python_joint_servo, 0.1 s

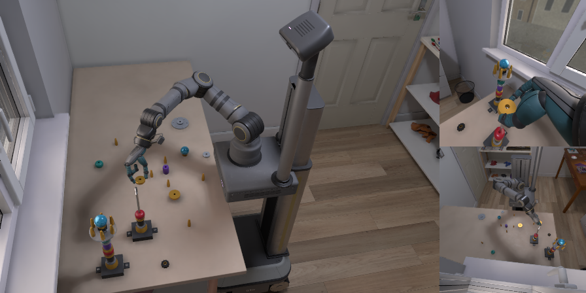R joints 53 68 100 103 -65 48 44, 506 194 321, -17 48 -86, 94 33 0, 19, tips 13 16 104, 13 59 105, 6 37 53. Torso joints 573. Base. Camera 467 1190 1453, -17 -69 -70, -98 19 5
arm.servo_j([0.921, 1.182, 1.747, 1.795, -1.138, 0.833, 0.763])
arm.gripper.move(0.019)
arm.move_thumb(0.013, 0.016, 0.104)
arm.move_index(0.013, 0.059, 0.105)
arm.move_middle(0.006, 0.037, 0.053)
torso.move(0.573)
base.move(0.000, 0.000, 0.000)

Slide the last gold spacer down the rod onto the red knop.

arm.servo_j([0.964, 1.094, 1.699, 1.828, -1.220, 0.768, 0.969])
arm.gripper.move(0.004)
arm.move_thumb(0.014, 0.022, 0.104)
arm.move_index(0.013, 0.053, 0.104)
arm.move_middle(0.006, 0.037, 0.055)
